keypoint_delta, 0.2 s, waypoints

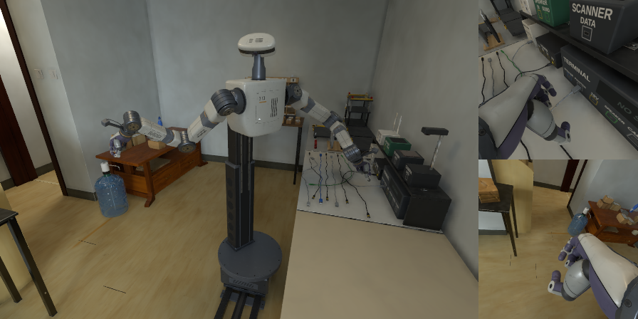R -604 431 1068, -24 94 -23, -69 0 73, 11, tips 17 28 106, 17 66 108, 7 43 74, -10 40 66, -21 39 59. L 727 618 1199, 40 89 -24, -53 0 -85, 36, tips 16 -10 116, 16 -80 112, 6 -43 74, -10 -40 66, -21 -39 59. Base. Camera 719, 0 39 92, 100 1 0

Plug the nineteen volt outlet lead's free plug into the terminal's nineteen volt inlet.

R500500500503501497497501504t500500500i500500500m500500500r500500500l500500500 L492501483490500500486500468t501488490i501510495m500500500r500500500l500500500 B500500500
